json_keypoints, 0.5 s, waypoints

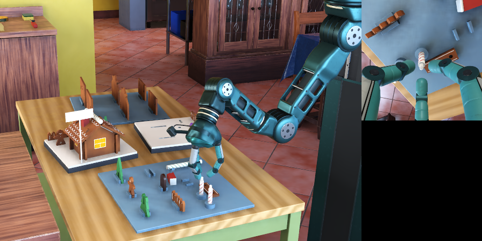R 552 -117 94, 0 0 -100, -98 -18 0, 24, tips 0 -20 153, 18 10 153, -17 10 152. Base. Camera 1558 825 783, -65 -67 -36, -72 69 2
{"arm": {"points": [552.0, -116.9, 213.6, 573.1, -113.0, 93.5, 530.2, -121.1, 93.7], "thumb": [0.0, -20.0, 152.8], "index": [17.6, 10.2, 152.9], "middle": [-17.4, 10.1, 152.4]}, "base": [0.0, 0.0, 0.000]}

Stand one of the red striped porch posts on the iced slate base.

{"arm": {"points": [551.5, -117.7, 180.2, 572.6, -113.8, 60.2, 530.4, -121.7, 60.2], "index": [17.6, 10.2, 153.1], "middle": [-16.9, 9.9, 151.6]}, "base": [-0.2, 0.0, 0.000]}
